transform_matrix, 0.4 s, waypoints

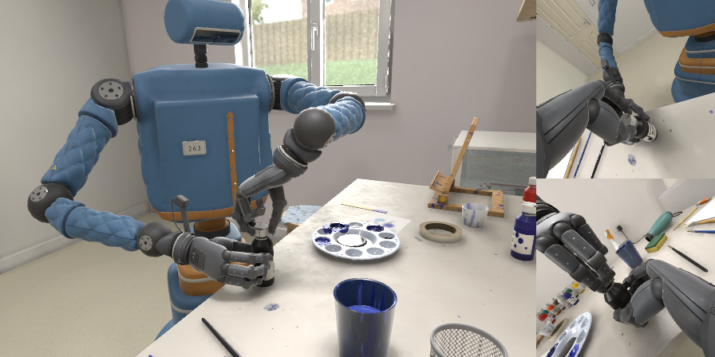R 570 8 62, 0 97 -23, 100 0 0, 35, tips 17 19 124, 26 70 125, 6 71 125, -15 69 121. L 567 16 123, 0 -1 -100, 50 87 -1, 19, tips 18 -27 123, 25 -63 125, 6 -63 124, -13 -42 56. Camera 1199 -170 404, -92 30 -27, 32 95 -4
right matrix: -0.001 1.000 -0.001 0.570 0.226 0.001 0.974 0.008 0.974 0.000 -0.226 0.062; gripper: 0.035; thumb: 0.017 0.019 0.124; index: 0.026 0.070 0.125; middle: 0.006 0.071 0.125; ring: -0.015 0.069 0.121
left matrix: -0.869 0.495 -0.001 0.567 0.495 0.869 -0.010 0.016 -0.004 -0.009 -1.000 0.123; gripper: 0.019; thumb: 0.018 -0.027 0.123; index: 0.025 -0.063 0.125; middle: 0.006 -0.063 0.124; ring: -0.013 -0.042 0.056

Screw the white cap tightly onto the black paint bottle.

right matrix: 0.000 1.000 -0.001 0.570 0.225 0.001 0.974 0.008 0.974 -0.001 -0.225 0.062; gripper: 0.021; thumb: 0.019 0.048 0.116; index: 0.024 0.051 0.120; middle: 0.006 0.061 0.122; ring: -0.015 0.066 0.120
left matrix: -0.644 0.765 -0.002 0.567 0.765 0.644 0.000 0.016 0.001 -0.001 -1.000 0.123; gripper: 0.005; thumb: 0.020 -0.052 0.115; index: 0.024 -0.050 0.120; middle: 0.006 -0.052 0.119; ring: -0.013 -0.042 0.057
